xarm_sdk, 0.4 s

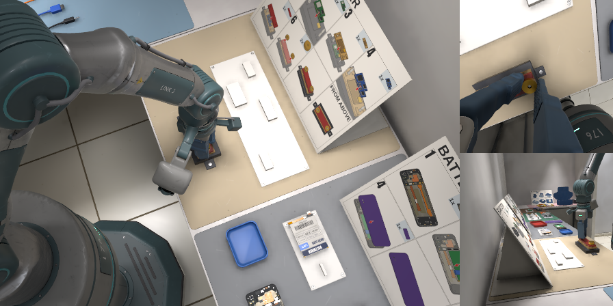R 473 64 54, -7 -8 -99, -70 -70 11, 24. Camera 380 -287 1033, 14 30 -94, 88 -47 -2
arm.set_servo_cartesian([473.5, 63.5, 53.7, 173.9, -0.1, -45.1])
arm.set_gripper_position(230)

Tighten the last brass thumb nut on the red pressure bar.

arm.set_servo_cartesian([471.9, 74.8, 54.5, 173.6, 0.4, -101.2])
arm.set_gripper_position(192)
